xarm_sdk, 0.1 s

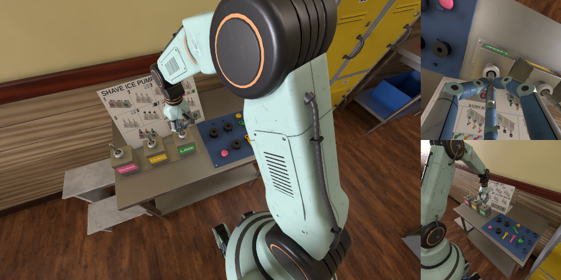R 470 149 170, 0 0 -100, 16 99 0, 8, tips 0 -12 146, 10 6 146, -10 6 146. Base. Head -21 57. Camera 38 185 703, 51 -20 -84, -36 -93 0
arm.set_servo_cartesian([470.2, 148.8, 169.7, 180.0, 0.3, 170.6])
arm.set_gripper_position(48)
arm.move_thumb(0.0, -12.1, 145.6)
arm.move_index(10.3, 6.3, 145.7)
arm.move_middle(-10.5, 5.8, 145.9)
base.move(0.0, 0.0, 0.0)
head.move(-21.2, 56.8)

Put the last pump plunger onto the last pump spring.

arm.set_servo_cartesian([470.2, 148.8, 162.7, 180.0, 0.4, 170.6])
arm.set_gripper_position(0)
arm.move_thumb(0.0, -9.1, 144.6)
arm.move_index(6.3, 4.3, 143.7)
arm.move_middle(-6.5, 3.7, 143.9)
base.move(0.0, -0.1, 0.0)
